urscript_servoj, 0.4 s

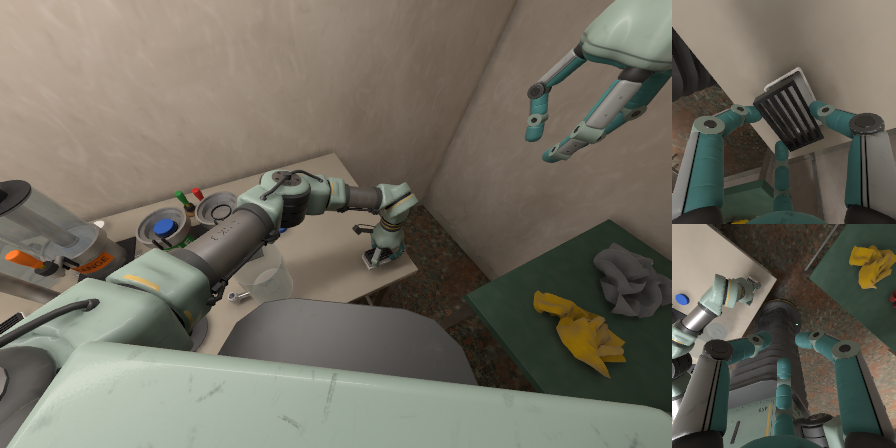R joints 126 49 -87 108 -112 142 -25, 384 -253 1352, 0 0 -100, -82 -58 0, 32, tips 0 -24 147, 20 12 146, -21 12 146. L joints 72 -8 -104 62 -122 89 77, 459 -106 876, -10 1 -99, 86 51 -8, 57, tips 0 40 147, 28 -20 146, -29 -20 146. Torso joints 499. Base. Camera 100 5 1525, 58 6 -81, 10 -100 0
servoj([2.2021, 0.8591, -1.5157, 1.8921, -1.9568, 2.4790, -0.4361]) # right
rq_move(198) # right
set_thumb([0.000, -0.024, 0.147]) # right
set_index([0.020, 0.012, 0.146]) # right
set_middle([-0.021, 0.012, 0.146]) # right
servoj([1.2489, -0.1387, -1.8068, 1.0831, -2.1349, 1.5484, 1.3391]) # left
rq_move(152) # left
set_thumb([0.000, 0.040, 0.147]) # left
set_index([0.028, -0.020, 0.146]) # left
set_middle([-0.029, -0.020, 0.146]) # left
set_torso([0.499])
set_base([0.000, 0.000, 0.0000])

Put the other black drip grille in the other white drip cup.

servoj([2.2024, 0.8595, -1.5149, 1.8935, -1.9561, 2.4796, -0.4351]) # right
set_index([0.021, 0.012, 0.147]) # right
set_middle([-0.020, 0.013, 0.146]) # right
servoj([1.2184, -0.1555, -1.8083, 0.9890, -2.1064, 1.5357, 1.2640]) # left
rq_move(176) # left
set_thumb([0.000, 0.035, 0.146]) # left
set_index([0.029, -0.017, 0.146]) # left
set_middle([-0.028, -0.018, 0.146]) # left
set_base([0.000, 0.000, -0.0002])
